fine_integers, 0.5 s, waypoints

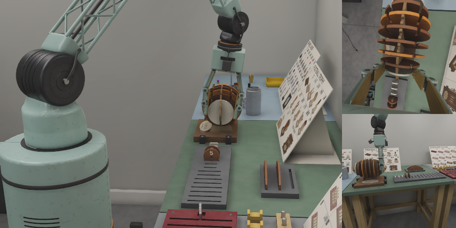R 622 -433 109, 0 14 -99, -2 -99 -14, 97. Base. Camera -1321 -517 700, 95 13 -29, 13 -99 -3
62212,-43261,10871,-30059,311,-10,9743,0,0,0

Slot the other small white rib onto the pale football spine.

62213,-43261,10871,-30066,307,7,11172,-3,3,-2
